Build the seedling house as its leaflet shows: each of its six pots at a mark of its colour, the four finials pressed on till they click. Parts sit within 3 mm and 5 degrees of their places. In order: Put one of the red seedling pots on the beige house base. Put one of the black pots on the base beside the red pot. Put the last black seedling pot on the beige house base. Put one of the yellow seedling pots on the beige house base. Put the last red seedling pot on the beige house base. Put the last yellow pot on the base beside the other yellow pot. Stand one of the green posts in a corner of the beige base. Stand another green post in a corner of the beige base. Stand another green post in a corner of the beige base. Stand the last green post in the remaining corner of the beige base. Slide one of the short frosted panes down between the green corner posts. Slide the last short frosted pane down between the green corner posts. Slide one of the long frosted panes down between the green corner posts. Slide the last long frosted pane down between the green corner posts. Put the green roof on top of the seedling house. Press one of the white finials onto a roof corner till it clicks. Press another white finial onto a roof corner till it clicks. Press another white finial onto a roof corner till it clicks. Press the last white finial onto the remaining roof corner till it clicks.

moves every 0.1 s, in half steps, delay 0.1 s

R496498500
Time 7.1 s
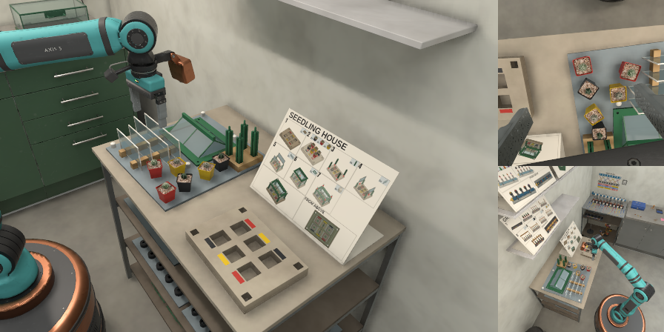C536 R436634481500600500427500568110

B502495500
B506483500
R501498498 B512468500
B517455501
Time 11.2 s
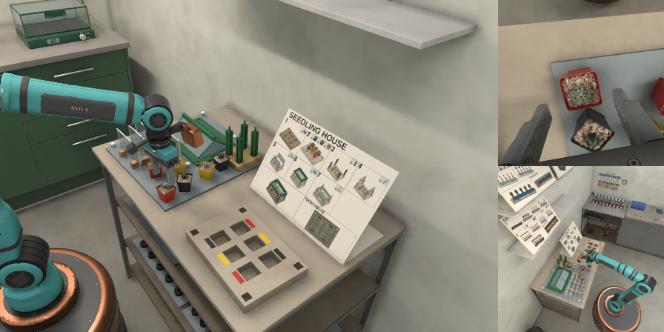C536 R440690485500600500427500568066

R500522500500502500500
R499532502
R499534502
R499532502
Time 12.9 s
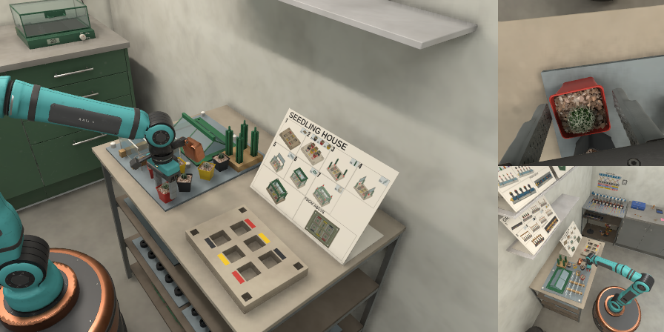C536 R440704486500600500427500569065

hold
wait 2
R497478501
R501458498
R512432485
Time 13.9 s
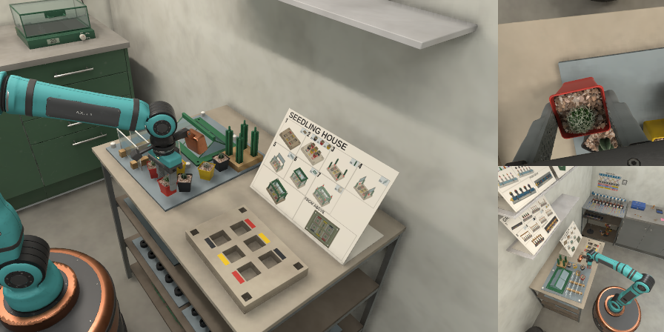C536 R444693482500600500428500569049

R592490394498508499500
R595496391498508499500
R595500391498508499500
R595500391498508499500
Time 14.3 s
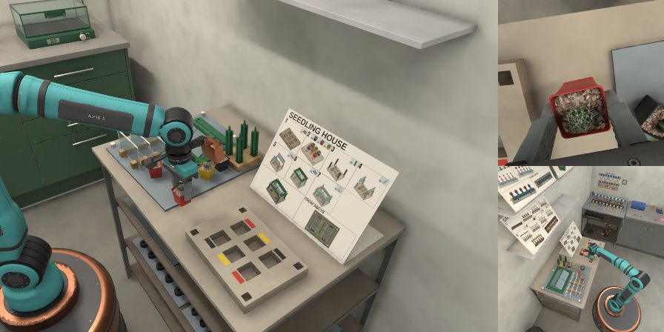C536 R459690466500600501431499572049

R595500393499508497500
R595500393499506497500
R595500393498506499500
R595502391498508499500
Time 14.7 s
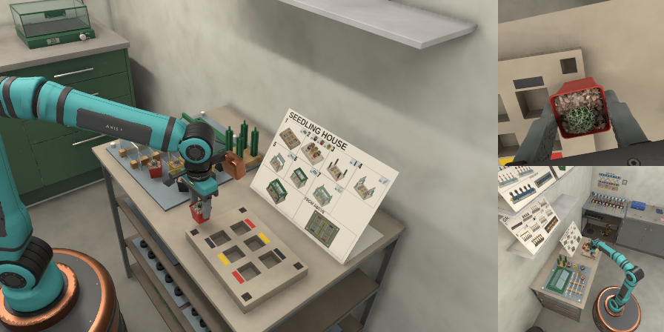C536 R474691448500600501434499575049

R595502391498508499500
R595502393498508499500
R592500394498506499500
R589500397498506499500
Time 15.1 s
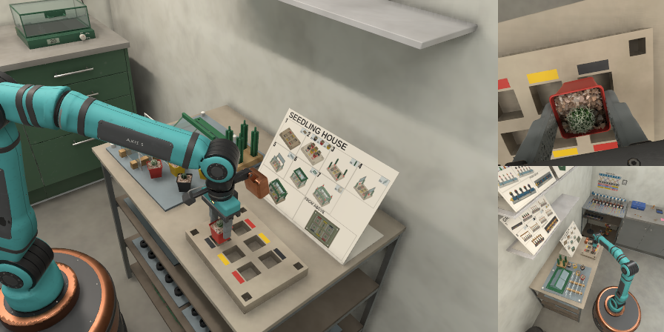C536 R490691431500600500437499578049

R584500404498506499500
R569500420
R553498441
R528498466
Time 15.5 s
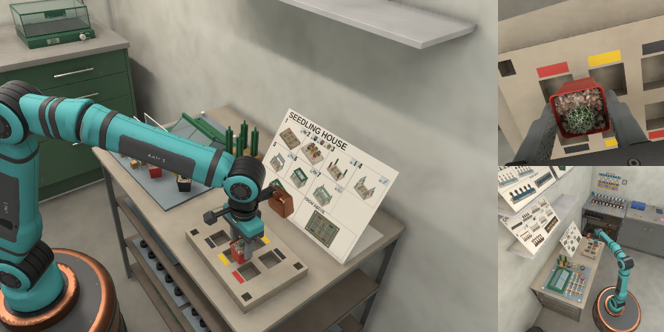C536 R504692415499600500440500580049

R513496483
R502496494
hold
hold
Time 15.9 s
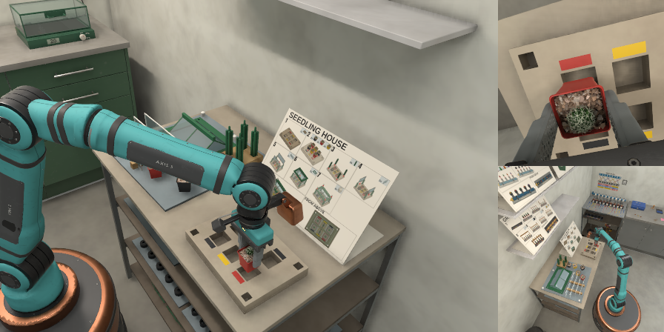C536 R508692411500600500440500580049

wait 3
R496496500
hold
hold
R497508501501502498500
R497522501
R496536500
R496540499
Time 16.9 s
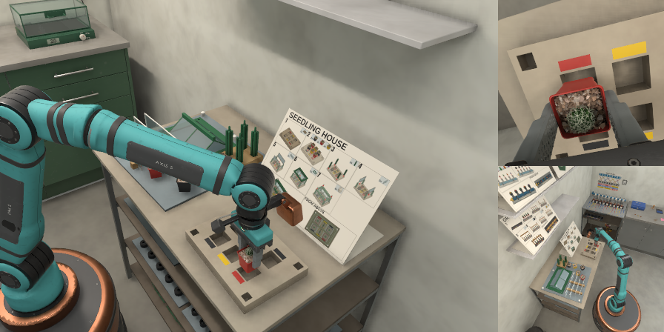C536 R508693411500600500441500581049

R496540499
R498536499
R497532501
R497528501
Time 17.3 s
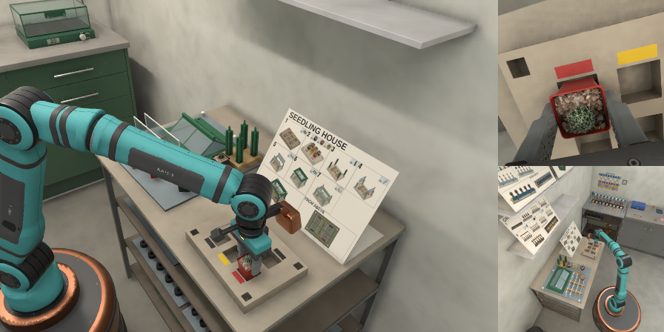C536 R508700411500600500441500581049

R497520501
hold
hold
hold
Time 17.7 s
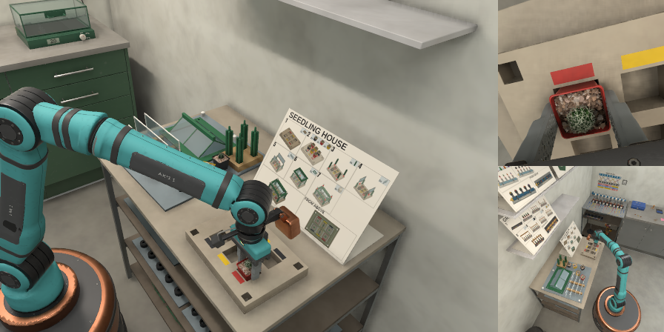C536 R508704411500600500441500581049

R498496499502500501510
hold
hold
hold
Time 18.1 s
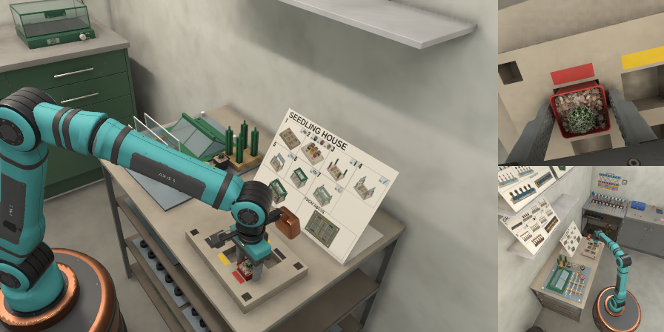C536 R508704411500600501441500581059

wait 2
R497480501
R497458503
R494428515
R490412532501498498500
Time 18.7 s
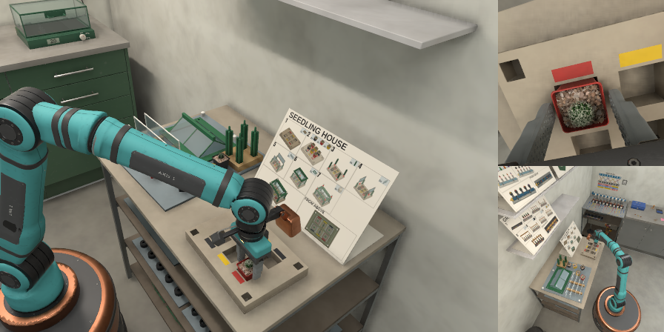C536 R508701411500600501441499581059

R482422568502498494500
R476444602505498493500
R471472626505498491500
R469488638508496490500
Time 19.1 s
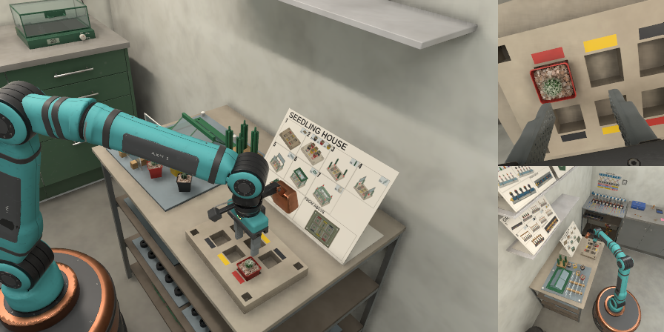C536 R506690423503600502440500580059

R468496640508496490500
R465500641509496488500
R465500641508498490500
R467500642511496489500
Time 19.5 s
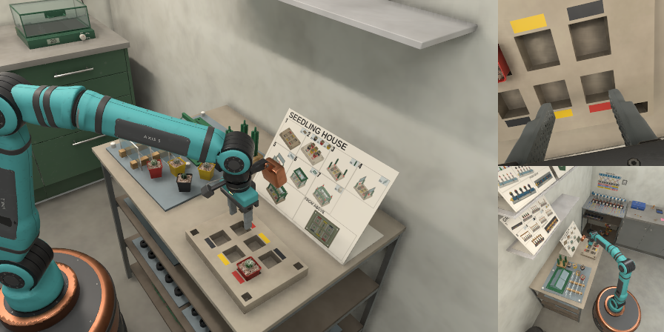C536 R501689445508600505439501579059

R468500640510496491500
R468502640510496491500
R467500642510496491500
R467500642511496489500
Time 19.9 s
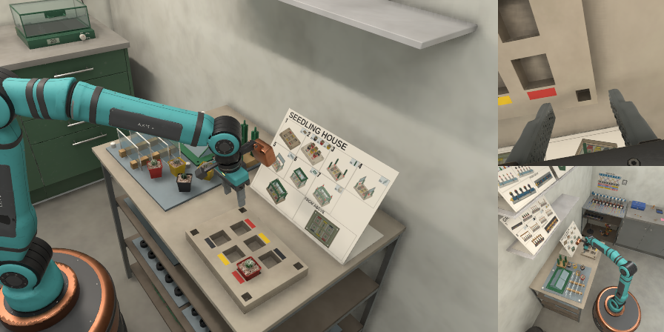C536 R496690467513599510437500578059

R467500642511498489500
R467502642511498489500
R467500642510496491500
R467500642510496491500
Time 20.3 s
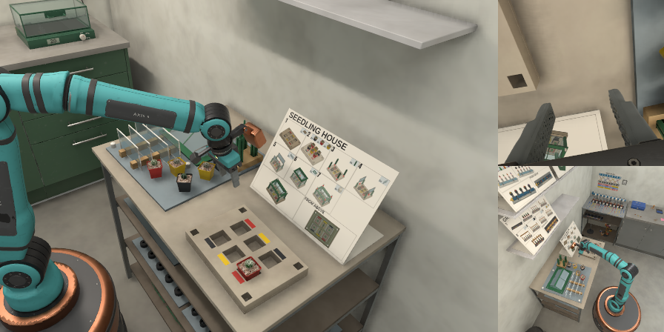C536 R491691490518597515436500577059

R467500642510496491500
R467500642511496489500
R469500638508496490500
R470500628507498492500
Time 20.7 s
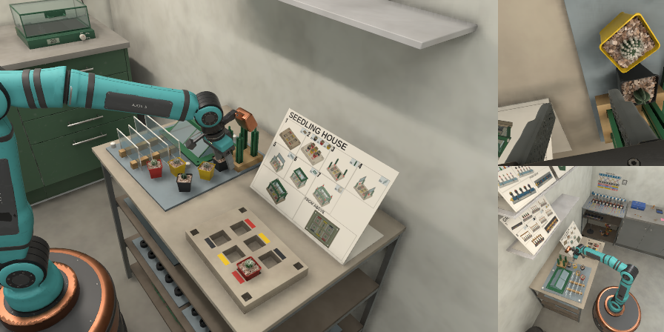C536 R486691513523595520434500575059

R477500605507498494500
R481500578
R488498547
hold
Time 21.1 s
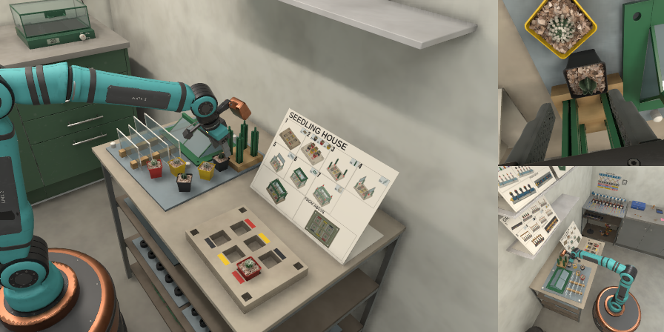C536 R482691529526594523433500575059

hold
hold
hold
R498508499500502500500
R496518499500504500500
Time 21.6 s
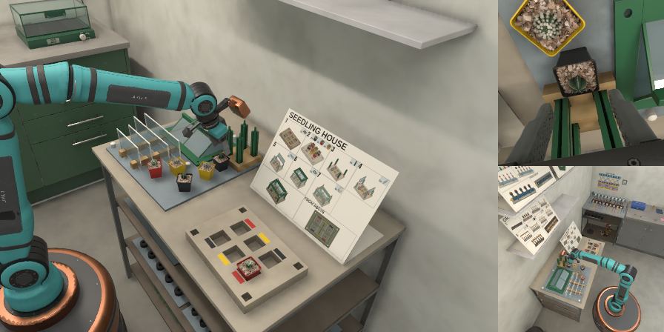C536 R482691531526594523433500574059

R496528499500506500500
R496532499
R496532499500504500500
R498532499
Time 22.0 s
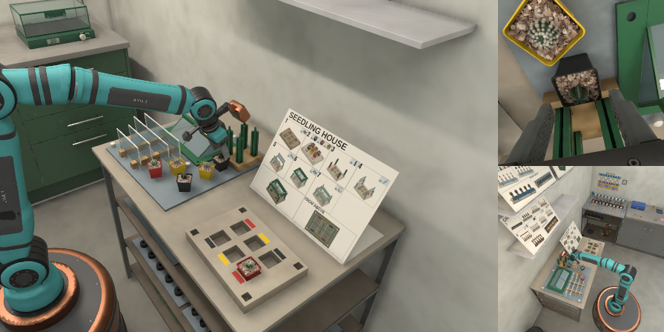C536 R482696531526594523435500576059

R498532499
R498530499
R496520499
hold
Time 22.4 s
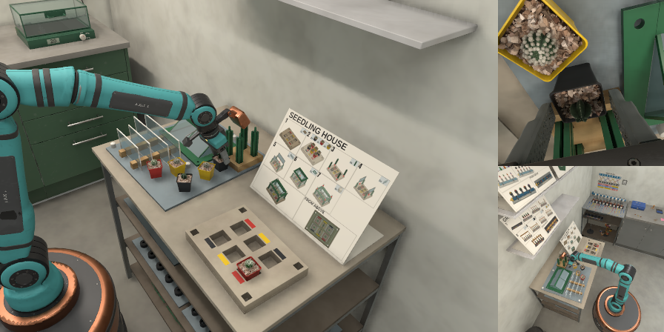C536 R482702531526594522436500577059

hold
R498498499
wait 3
R497498501500500500481
hold
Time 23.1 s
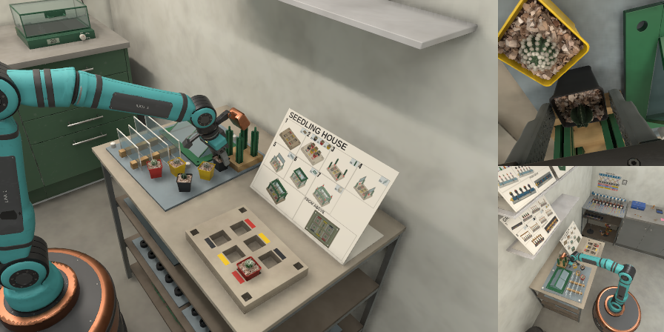C536 R482702531526594522436500577059

hold
hold
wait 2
R498478499
R498456499
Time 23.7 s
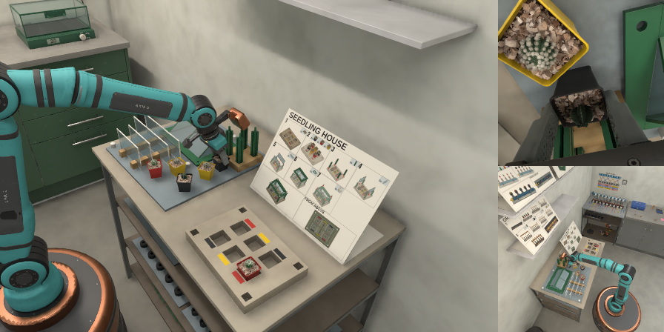C536 R482702531526594522436500577049

R498420499
R501398492
R511402461
R525422424
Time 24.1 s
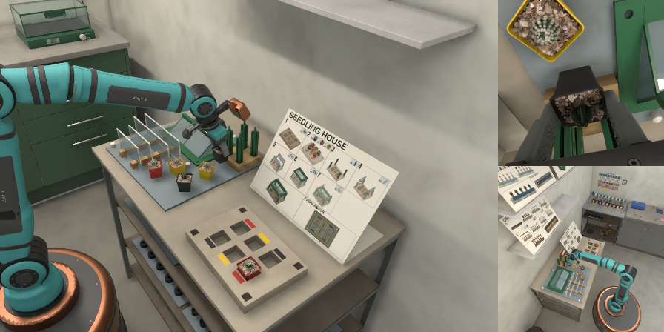C536 R482691531526594522436500577049

R539454393500502500500
R545478376
R548494369
R547502366498502499500
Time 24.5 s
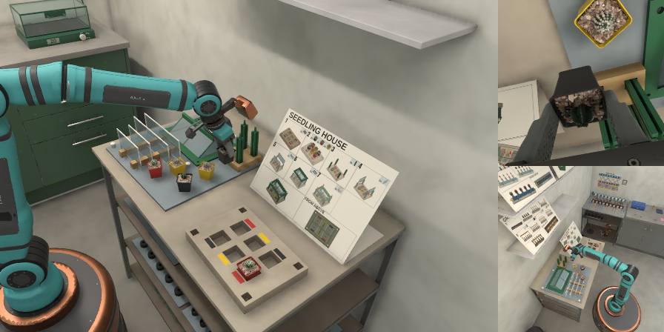C536 R488683514526594523436499577049

R547506366
R547506366498504499500
R547508366
R547508366
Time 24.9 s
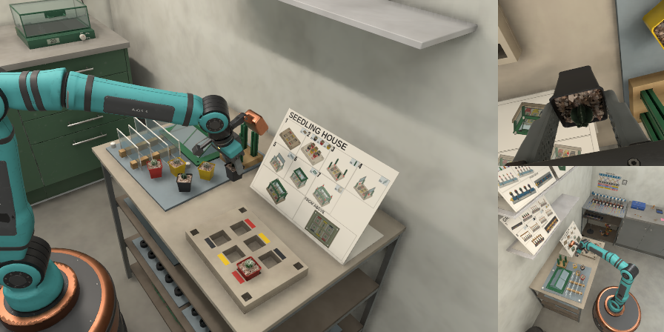C536 R496685493526594522437499578049

R547508366498502499500
R546506368
R548506369498504499500
R549506367
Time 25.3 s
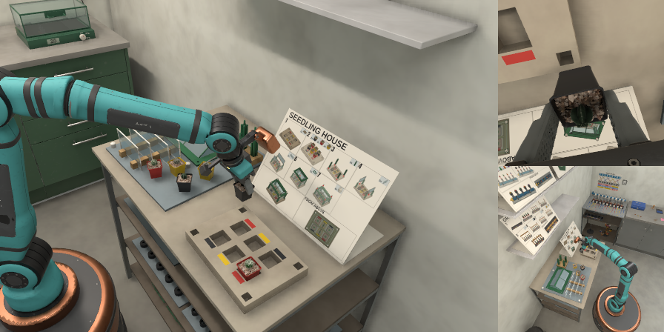C536 R504686471527594522438499578049

R547506366
R547506366
R546506368501502498500
R546506368499504497500
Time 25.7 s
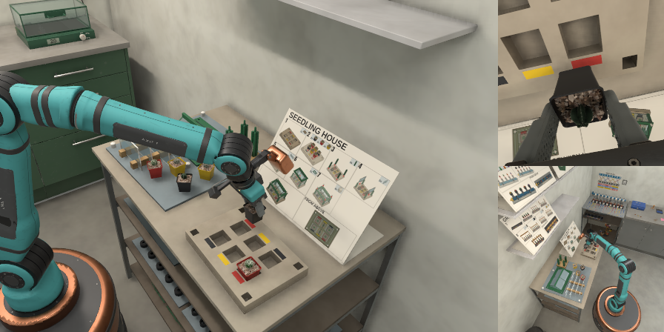C536 R513688450527594521439499579049

R545506372
R542506379
R535504402
R526502426
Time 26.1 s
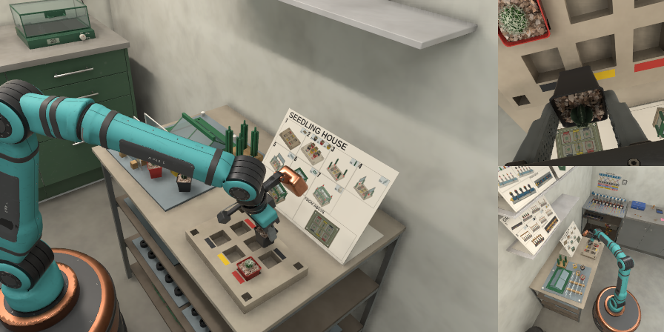C536 R520689429528594521440500580049

R514500458
hold
hold
hold
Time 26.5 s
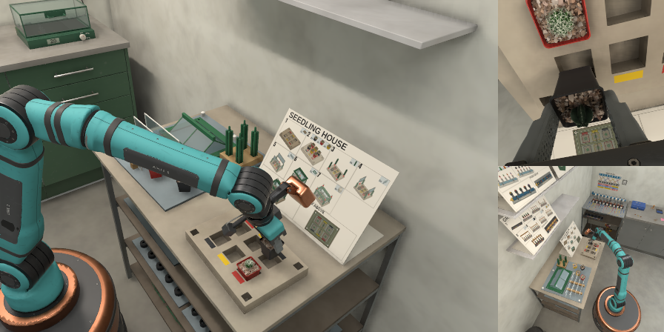C536 R523690422528594521440500580049

hold
R496510499499502502500
R496524499
R496536499
R498540499
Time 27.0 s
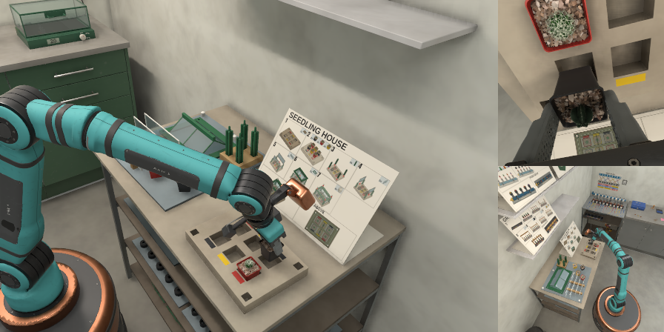C536 R523692422527594520441500581049

R497538501
R497536501
R496534500
R496528499
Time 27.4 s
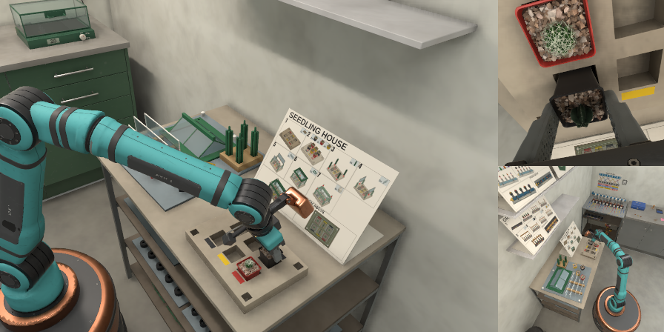C536 R523699422527594520441500581049

R498518499
hold
hold
hold
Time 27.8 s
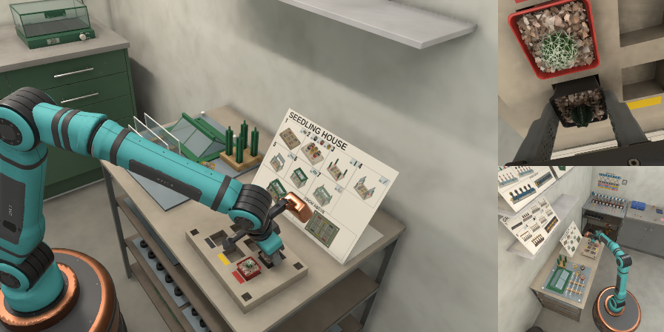C536 R523703422527594520441500581049

R498498499500500500510
hold
hold
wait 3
R496476500
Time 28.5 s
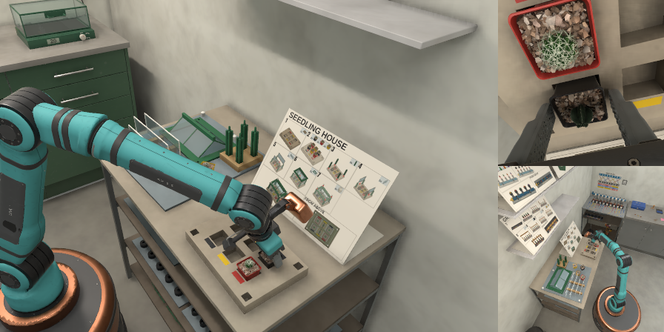C536 R523703422527594520441500581059

R494454504
R482428519500504500500
R464416538499506502500
R441426565496512505500
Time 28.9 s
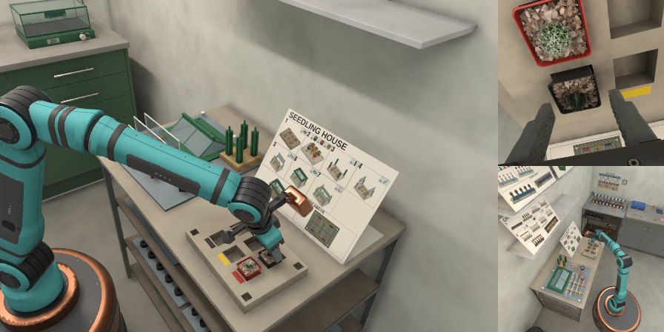C536 R522696423527594520442500581059

R420448587495518509500
R405472603493524512500
R398486609493526512500
R398492611492526514500
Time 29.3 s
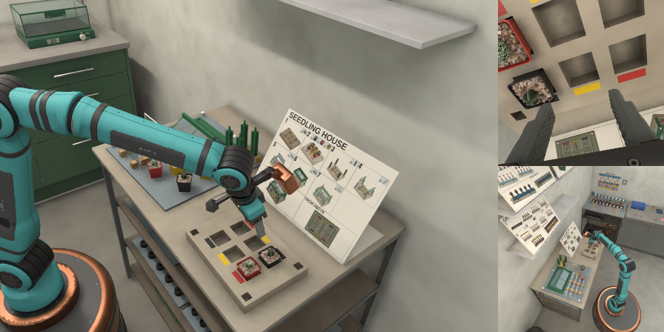C536 R510688437524596514450500587059

R398494611495524513500
R398496611494524515500
R398496611495526513500
R398496611496526516500
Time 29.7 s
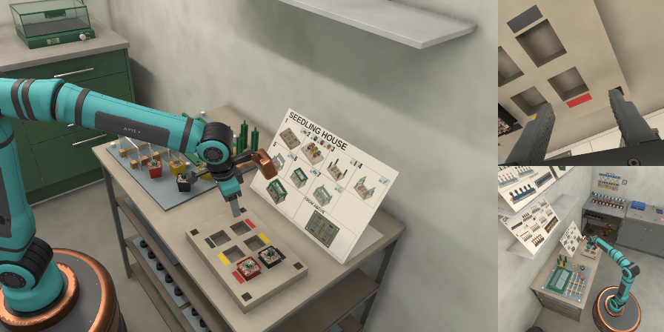C536 R494688455519598507463500593059

R397494613496526516500
R398494611496526516500
R397494613499526515500
R397496613499526515500
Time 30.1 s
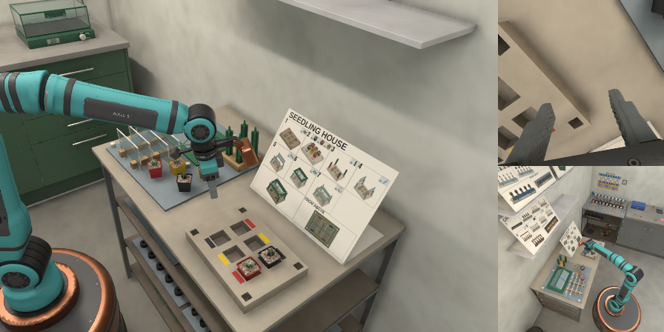C536 R477687473511599502478500597059

R397498613499524515500
R400506609499522515500
R407516602499520513500
R427526579500516511500
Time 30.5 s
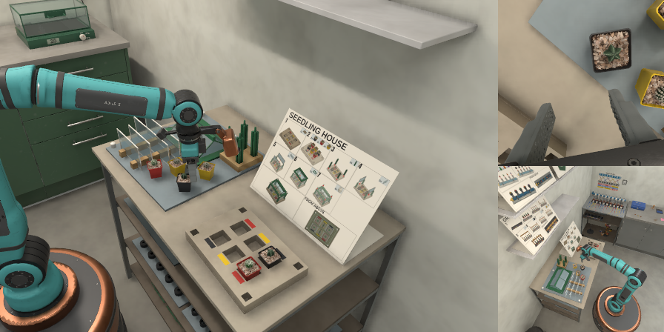C536 R461688491504600500491501600059

R451532554502510507500
R474526529
hold
hold
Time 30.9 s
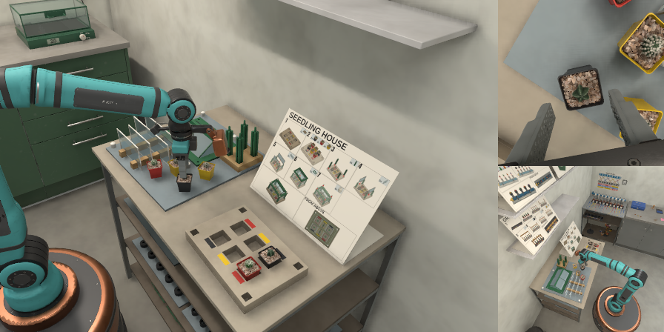C536 R454693499500600500497500600059

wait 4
R500498500
hold
hold
R498508499500500500507
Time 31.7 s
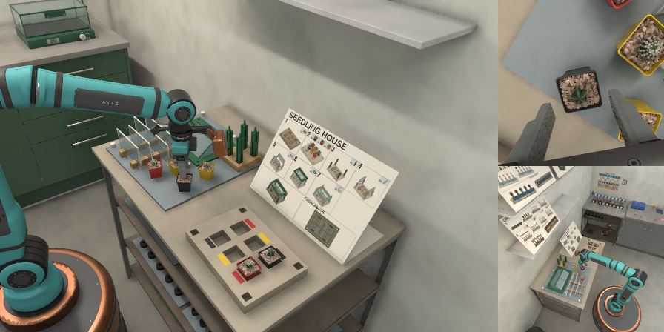C536 R454693500500600500497500600059

R497520497
R497530497500502500500
R497532497
R496532499
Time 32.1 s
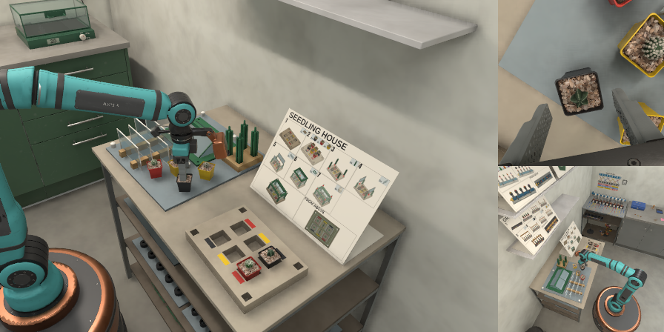C536 R454696500500600500497500600066

R498532499
R497532501
R498530499
R498520499
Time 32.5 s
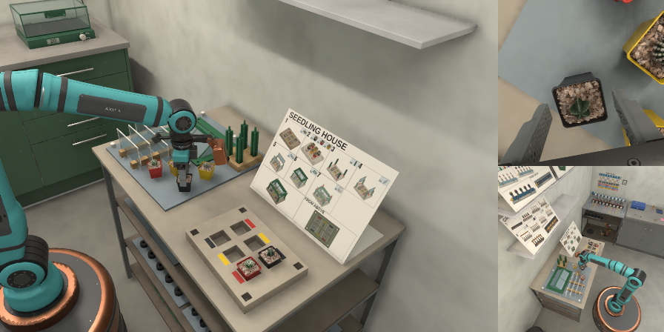C536 R454701499500600500498500600066

hold
hold
hold
hold
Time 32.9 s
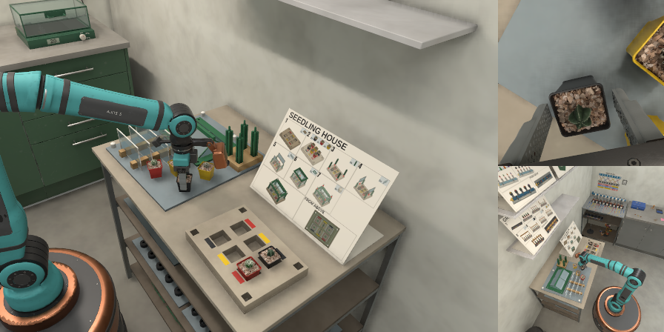C536 R454704499500600500498500600066

R496498500500500500474
hold
hold
R498498499
hold
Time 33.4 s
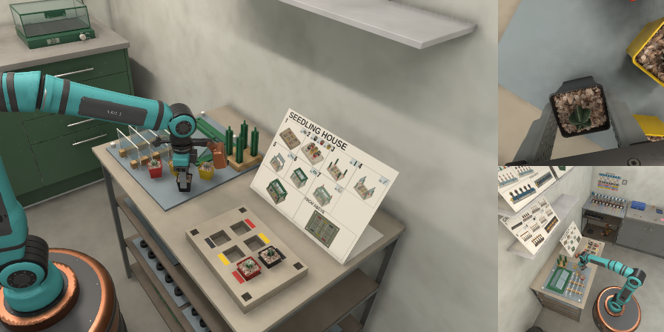C536 R453704499500600500498500600049

hold
R498478499
R502458494500502500500
R515442472500512500500
R530438443500524500500
R544452418500538500500
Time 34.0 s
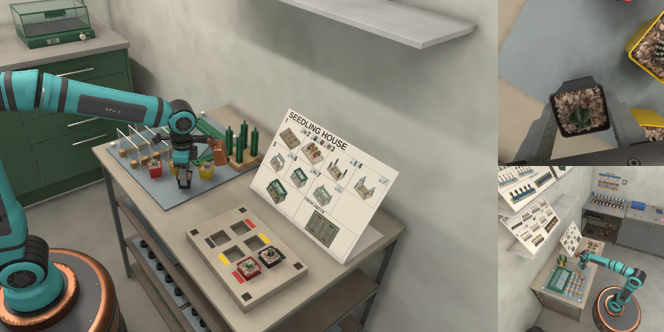C536 R454699499500600500499500600049

R552466404500544500500
R554480399498548499500
R556488397498550499500
R557492396498550499500
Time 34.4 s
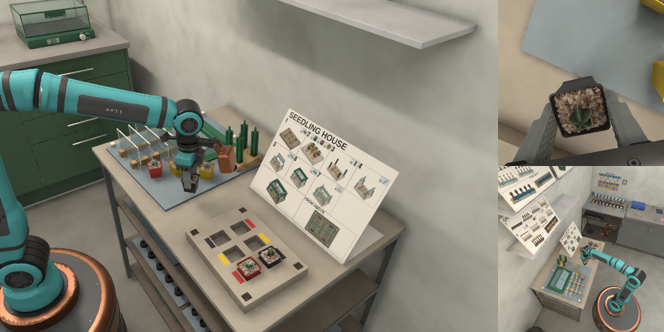C536 R462693485500600501521499598049

R557494396498550499500
R555494395498550499500
R555494395498550499500
R555496395498550499500
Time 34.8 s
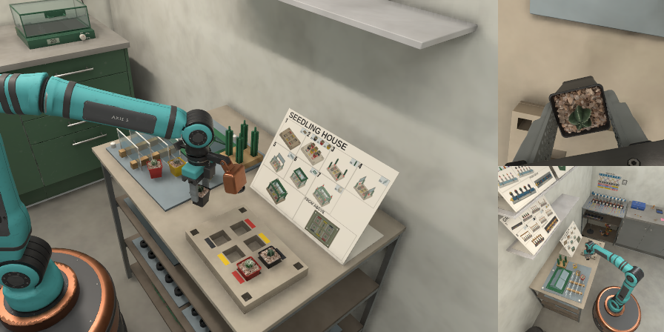C536 R471692468500600501548499588049

R557496396498548499500
R554496399498548499500
R552494402498544499500
R545494417498534499500
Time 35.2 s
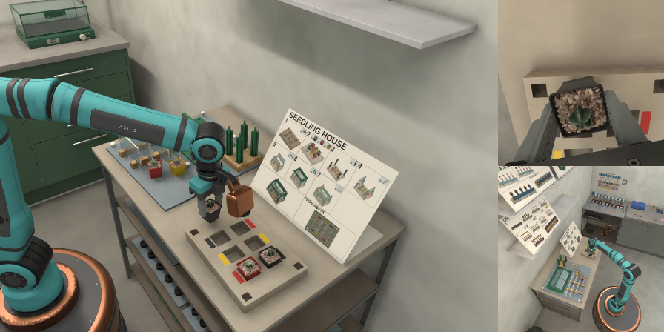C536 R481692452500600501570500572049

R534496434498522499500
R521496461
hold
hold
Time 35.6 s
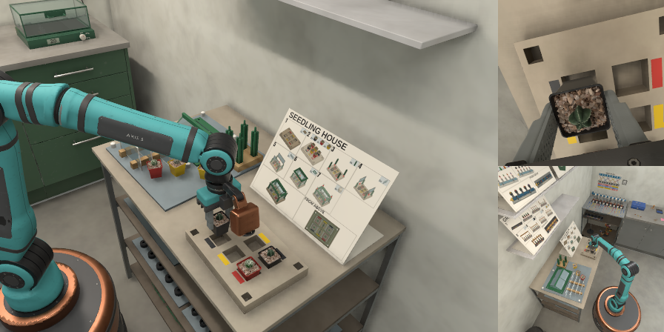C536 R487692440500600500580500560049

hold
hold
R498510499
R498524499
R498536499
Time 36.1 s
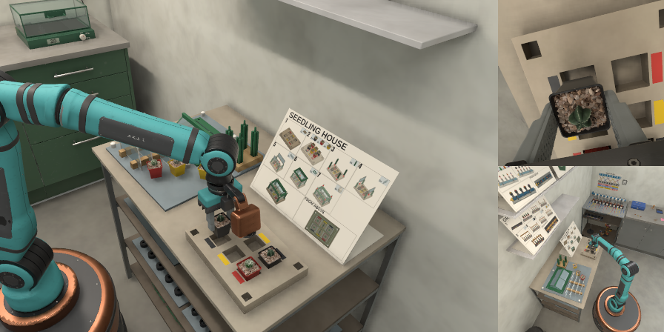C536 R488692439500600500580500560049

R497540501502502501500
R497540501
R497536501
R496534500500500500500
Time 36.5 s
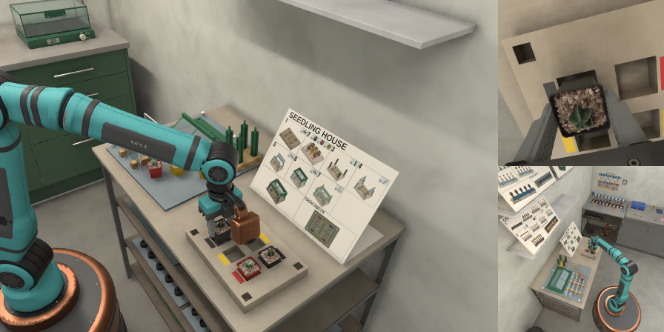C536 R488698439500600500581500559049

R496528499
R498518499
R498508499
hold
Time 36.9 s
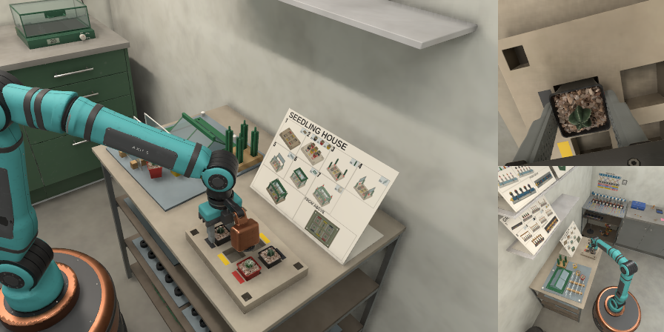C536 R488704439500600500581500559049

hold
hold
R498498499500500500510
hold
hold
